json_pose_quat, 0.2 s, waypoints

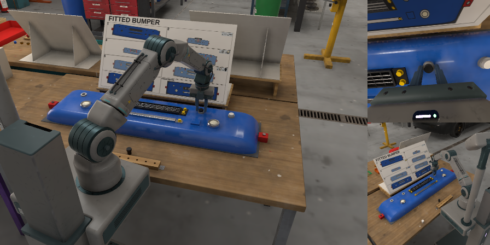R 689 -125 87, 0 0 -100, 16 -99 0, 30. Base. Camera -504 -559 890, 75 33 -57, 41 -91 0
{"arm": {"position": [0.689, -0.125, 0.087], "rotation": [0.001, 0.997, 0.082, -0.001], "gripper": 0.030}, "base": [0.000, 0.000, 0.000]}

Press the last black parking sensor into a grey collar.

{"arm": {"position": [0.688, -0.124, 0.093], "rotation": [0.001, 0.997, 0.082, 0.000], "gripper": 0.038}}
